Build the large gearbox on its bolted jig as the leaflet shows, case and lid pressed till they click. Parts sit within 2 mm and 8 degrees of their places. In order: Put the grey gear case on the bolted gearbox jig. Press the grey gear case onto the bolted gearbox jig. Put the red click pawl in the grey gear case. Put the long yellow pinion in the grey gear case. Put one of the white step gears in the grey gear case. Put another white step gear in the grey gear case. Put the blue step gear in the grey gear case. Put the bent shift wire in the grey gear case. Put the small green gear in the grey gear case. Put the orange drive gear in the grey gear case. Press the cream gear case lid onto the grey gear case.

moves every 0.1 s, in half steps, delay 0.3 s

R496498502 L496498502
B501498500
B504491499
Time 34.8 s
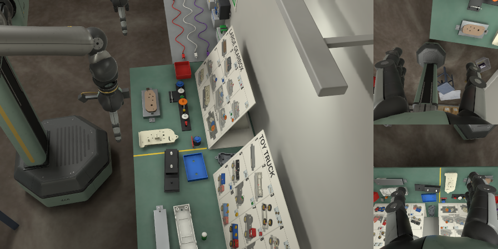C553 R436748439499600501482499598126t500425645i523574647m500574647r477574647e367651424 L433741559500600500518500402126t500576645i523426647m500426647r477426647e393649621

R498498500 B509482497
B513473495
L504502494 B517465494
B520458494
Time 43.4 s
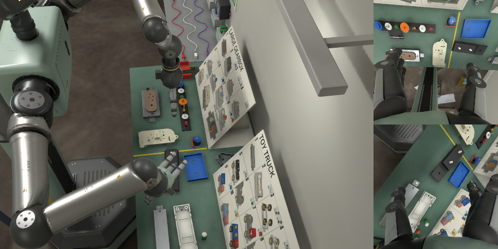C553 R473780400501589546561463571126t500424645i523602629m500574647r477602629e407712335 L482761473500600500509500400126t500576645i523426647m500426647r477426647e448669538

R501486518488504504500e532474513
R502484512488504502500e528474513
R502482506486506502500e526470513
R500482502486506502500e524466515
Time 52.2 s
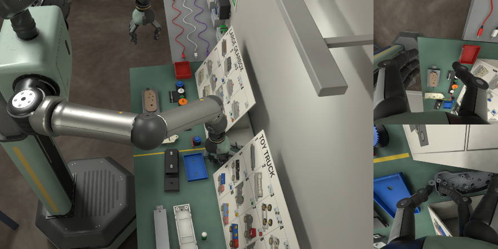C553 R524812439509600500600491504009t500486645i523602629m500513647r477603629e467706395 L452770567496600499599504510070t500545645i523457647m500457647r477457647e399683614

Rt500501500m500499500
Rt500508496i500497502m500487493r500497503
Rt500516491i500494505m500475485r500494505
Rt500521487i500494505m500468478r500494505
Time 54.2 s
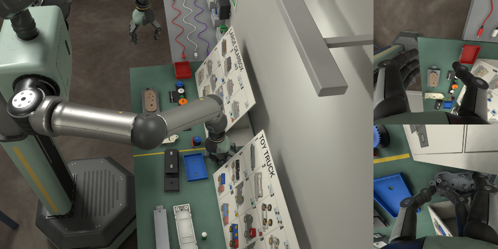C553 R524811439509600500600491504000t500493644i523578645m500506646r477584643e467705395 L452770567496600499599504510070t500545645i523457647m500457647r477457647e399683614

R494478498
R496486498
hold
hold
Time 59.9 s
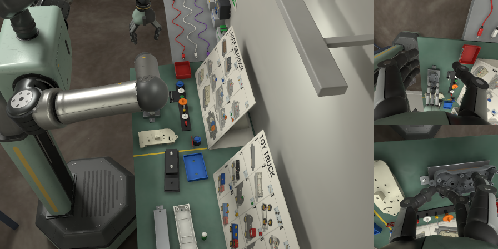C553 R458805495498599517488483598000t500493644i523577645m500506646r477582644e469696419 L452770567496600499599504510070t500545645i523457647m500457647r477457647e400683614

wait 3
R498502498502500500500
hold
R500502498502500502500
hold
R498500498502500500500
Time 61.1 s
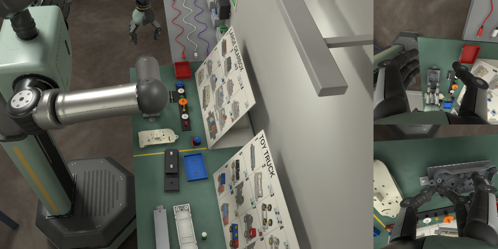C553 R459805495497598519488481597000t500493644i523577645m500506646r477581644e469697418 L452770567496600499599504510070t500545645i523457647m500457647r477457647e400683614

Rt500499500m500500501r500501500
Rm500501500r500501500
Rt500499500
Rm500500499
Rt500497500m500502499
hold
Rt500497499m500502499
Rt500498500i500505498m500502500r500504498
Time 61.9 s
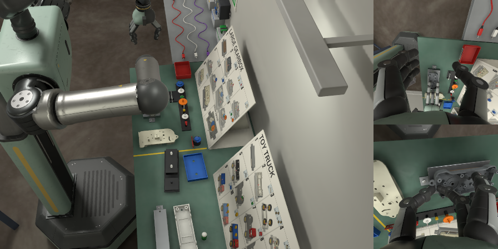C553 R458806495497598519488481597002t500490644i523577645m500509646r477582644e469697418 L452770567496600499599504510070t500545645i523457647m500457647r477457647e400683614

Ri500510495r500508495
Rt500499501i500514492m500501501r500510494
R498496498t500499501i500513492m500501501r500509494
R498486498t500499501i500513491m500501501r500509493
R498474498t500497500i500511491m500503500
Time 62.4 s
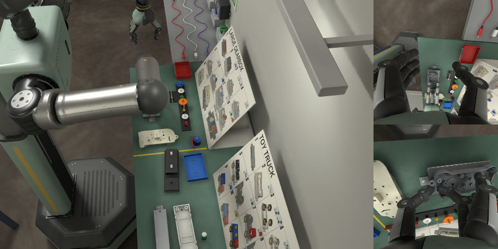C553 R458806495497598519488481597006t500488644i523586641m500511646r477589640e469697418 L452770567496600499599504510070t500545645i523457647m500457647r477457647e400683614

R498458496t500497500i500508493m500503500r500504496
R500446492498494500500t500497500i500505496
R507438468498472500500i500503498r500505496e485450468
R516440440496450498500e479442449 L498498496
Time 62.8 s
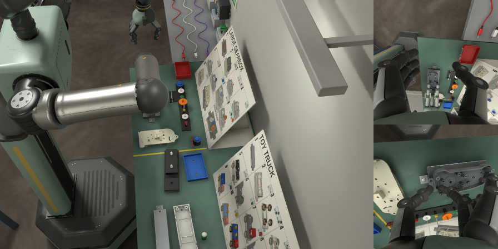C553 R458801495498598519488481597011t500485645i523599632m500514646r477594636e469694417 L452770567496600499599504510070t500545645i523457647m500457647r477457647e400683614

R520442421494436498500e474442443 L500500486
R522448413494430498500r500504497 L499504474
R522450413494428496500r500504497 L501512454502500498500
R522450413494428496500r500504497 L504520436
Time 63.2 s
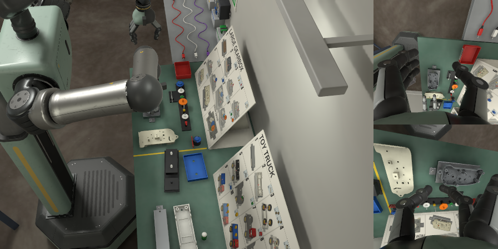C553 R461788484493599514457484589013t500484645i523603629m500515646r477596635e464682407 L452770566496600499599504510070t500545645i523457647m500457647r477457647e400682613

R522450415496428496500r500504496e461448457 L506522420
R520452413496428496500e459452459 L505524408500500498500
R520450413496426494500e457456459 L505526404
R520452413496426494500 L505526404500498498500
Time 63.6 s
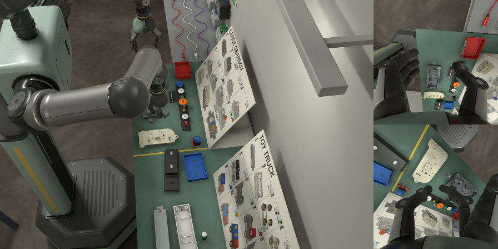C553 R467777466490599507417488554014t500484645i523602630m500515646r477600632e457672395 L453774553497600500599503510070t500545645i523457647m500457647r477457647e411679607

R522450413498426494500 L507526404e578494430
R520452417498430494500e460488447 L507528406498500496500e572498426
R518454421498434494500e464496447 L506532412
R514460430500440494500e463492457 L504538420500500498500
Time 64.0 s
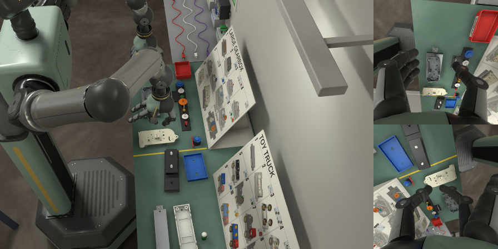C553 R472767447492600501400492502014t500484645i523602630m500515646r477602629e446663384 L455780532498600501599502511070t500545645i523457647m500457647r477457647e428677593

R511470450500456496500 L504546436
R505482470498472498500 L503550456
R502490488 L501542476
L500528490
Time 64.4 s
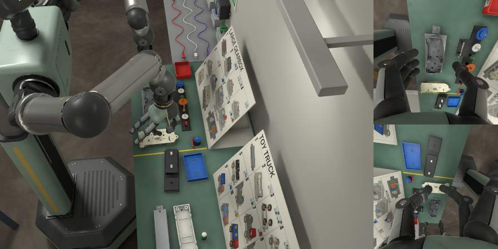C553 R475758432496600500408496460014t500484645i523602630m500515646r477602629e438662373 L457789515499600501599500511070t500545645i523457647m500457647r477457647e443680577

R498498504500500500500 L498512498
hold
hold
hold
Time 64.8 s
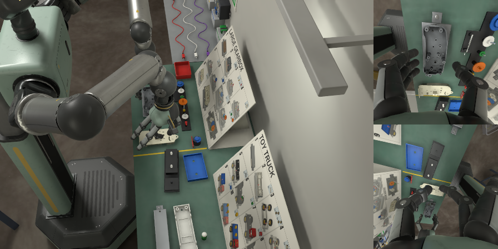C553 R476757430496600498411496455014t500484645i523602630m500515646r477602629e437661373 L457796511499600501599500511070t500545645i523457647m500457647r477457647e447684573

hold
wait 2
R498498502 L498500504
hold
hold
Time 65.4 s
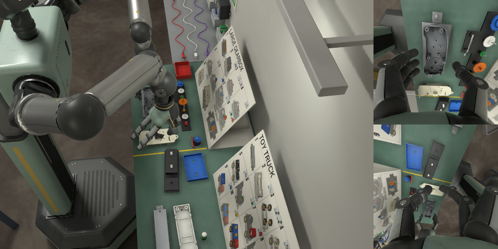C553 R476757430496600499411496455014t500484645i523602630m500515646r477602629e437661373 L457796511500600501599500511070t500545645i523457647m500457647r477457647e447684573

L498498500
hold
L498500500t500499500i500502500m500502500r500502500
L498508500t500497500
L498518500t500489499i500506500m500506500r500506500
L498530500t500499500i500501500m500501500r500501500
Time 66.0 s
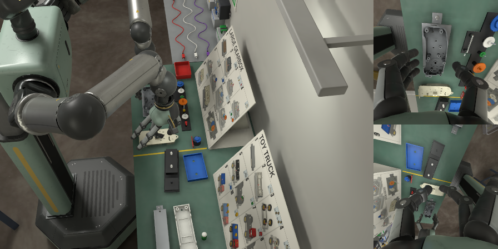C553 R476757431496600499411496455014t500484645i523602630m500515646r477602629e437661373 L457796511500600501599500511070t500545645i523457647m500457647r477457647e447685573

L496538500
L498534500t500503500
L498524502
L498512502
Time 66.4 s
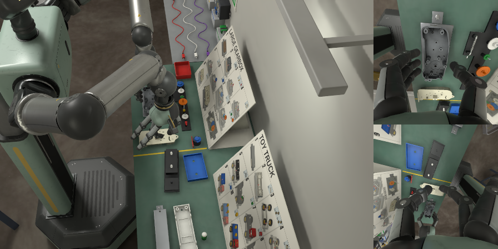C553 R476757431496600499411496455014t500484645i523602630m500515646r477602629e437661373 L457801511500600501599500511062t500540645i523461647m500461647r477461647e448687572

R496498502
hold
Lt500498500i500502500m500502500r500502500
L498498500t500495500i500505500m500505500r500505500
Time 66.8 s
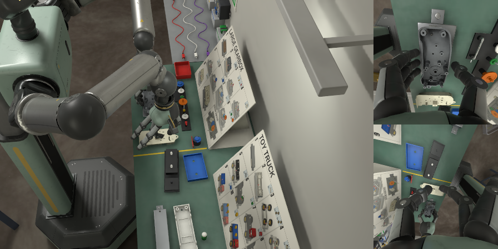C553 R476757431496600499411496455014t500484645i523602630m500515646r477602629e437661373 L457806511500600501599500511065t500542645i523460647m500460647r477460647e450692572

hold
Lt500495500i500505500m500505500r500505500
Lt500495500i500505500m500505500r500505500
Lt500495500i500505500m500505500r500505500
Lt500499500i500501500m500501500r500501500
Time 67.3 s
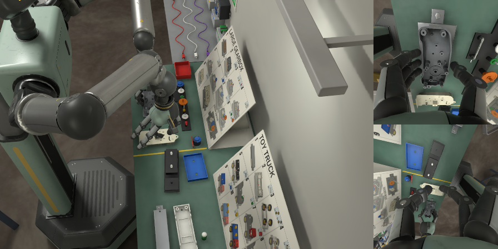C553 R476757431496600499411496455014t500484645i523602630m500515646r477602629e437661373 L457806511500600501599500511058t500539645i523464647m500464647r477464647e450692572

Lt500487498i500506499m500506499r500506499
Lt500474493i500513497m500513497r500513497
Lt500464487i500519495m500519495r500519495
Lt500466488
Lt500465487i500520495m500520495r500520495
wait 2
L498502500
L498508500
L498512500
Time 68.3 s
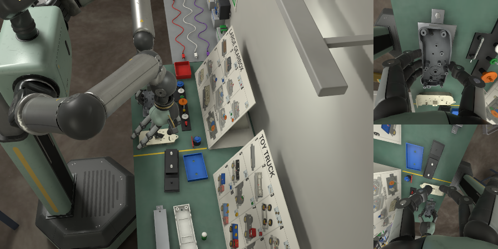C553 R476757431496600499411496455014t500484645i523602630m500515646r477602629e437661373 L457806511500600501599500511050t500535645i523467646m500467646r477467647e450692572

L498516500
L498520502
L498522502
L498522502
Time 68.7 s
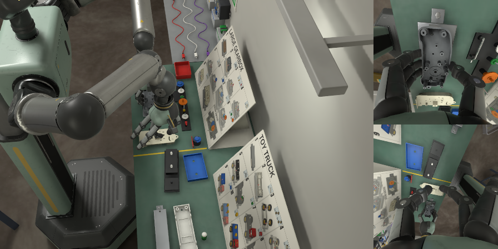C553 R476757431497600499411496455014t500484645i523602630m500515646r477602629e437661373 L457806511500600501599500511050t500535644i523467646m500467646r477467646e450692572

L498520502e506508492
L498512502
L498504502
L498498502
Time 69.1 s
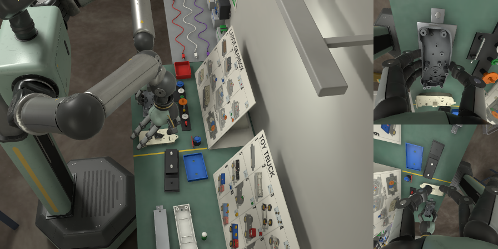C553 R476757431496600499411496455014t500484645i523602630m500515646r477602629e437661373 L457807511500600500599500511050t500535644i523467646m500467646r477467646e450692571

L498492500
L498490500
hold
R496498500
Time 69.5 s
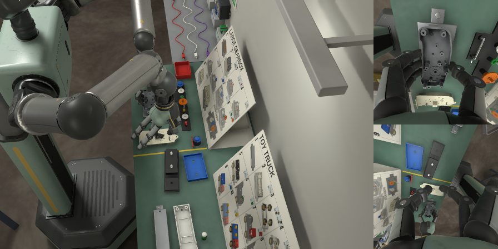C553 R476757431496600499411496455014t500484645i523602630m500515646r477602629e437661373 L457806511499600501599501511050t500535644i523467646m500467646r477467646e450691571

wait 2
L498496500t500482496i500510499m500510499r500510499
L498498500t500501500i500501500m500501500r500501500
L498500500i500499500m500499500r500499500
L498498500
L498490502t500500499i500499500m500499500r500499500
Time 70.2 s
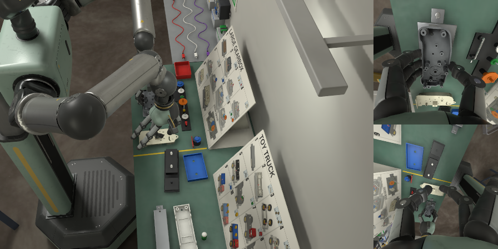C553 R476757431496600499411496455014t500484645i523602630m500515646r477602629e437661373 L457806511499600501599500511052t500536644i523466647m500466647r477466647e450691571

L498478502i500499500m500499500r500499500
L498462500t500504500i500495500m500495500r500495500
L496450500t500506501i500494500m500494500r500494500
L496458502
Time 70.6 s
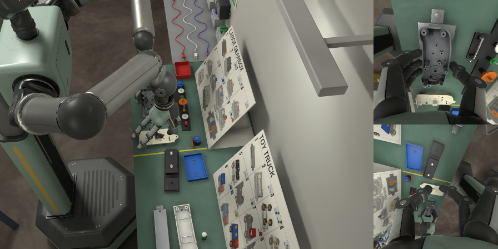C553 R476757431496600499411496455014t500484645i523602630m500515646r477602629e437661373 L457804511500600500599500511055t500537644i523464647m500464647r477464647e449690572

L498472500
L498486500r500499500
hold
hold
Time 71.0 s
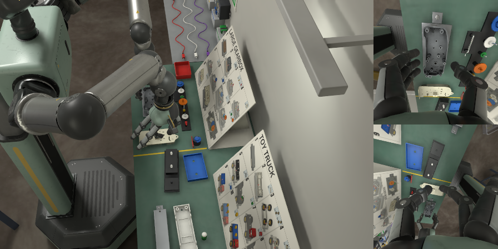C553 R476757431496600499411496455014t500484645i523602630m500515646r477602629e437661373 L457795511500600500599500511066t500542645i523459647m500459647r477459647e447685573

hold
Lt500502501i500496501m500498501r500496501
Lt500510503i500486501m500490502r500486501
Lt500520503i500461496m500479502r500461496
Lt500528500i500450487m500473500r500450487
Lt500522499i500456482m500477498r500460485
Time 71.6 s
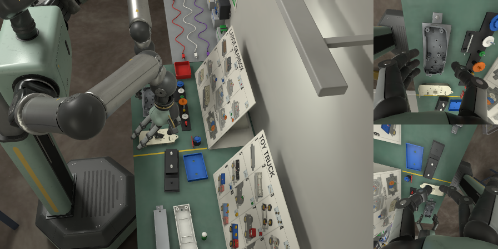C553 R476757431496600499411496455014t500484645i523602630m500515646r477602629e437661373 L457795511500600501599500511069t500544645i523457647m500457647r477457647e447684573

Lt500513498i500476487r500479489
Lt500508497i500488491r500490493
Lt500505498r500494495
Li500497497r500494495
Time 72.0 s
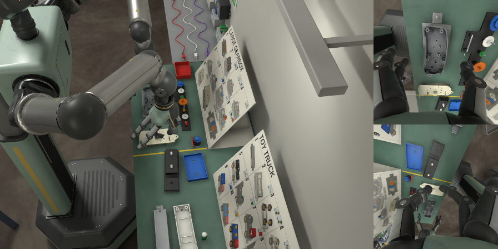C553 R476757431496600499411496455014t500484645i523602630m500515646r477602629e437661373 L457795511500600501599500511123t500570647i523406636m500429648r477408637e447684573

L500494500t500498499m500503499
L504486496500498500500t500493500m500507500
L518486486500494500500t500490500m500509500
L533494471498492500500t500489500m500510500e511496470
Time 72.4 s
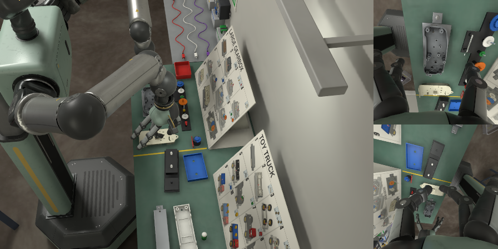C553 R476757431496600499411496455014t500484645i523602630m500515646r477602629e437661373 L457795511500600501599500511126t500575645i523398629m500426647r477400630e446684573

L543502463498490502500t500491500m500510500
L547504461500488502500t500492500m500511500
L549504459500488502500t500494500m500511500
L547504461498488502500t500494500m500511500
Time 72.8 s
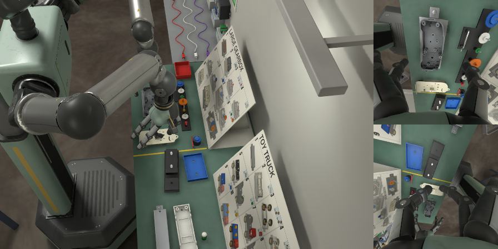C553 R476757431496600499411496455014t500484645i523602630m500515646r477602629e437661373 L462793507499600500599501515108t500564645i523398629m500438647r477398629e448683568

L545504463498488502500t500494499m500511498
L547502461498488502500t500493499m500511494
L547502461498488502500t500492500m500511490
L547504461500488502500t500492499m500510487
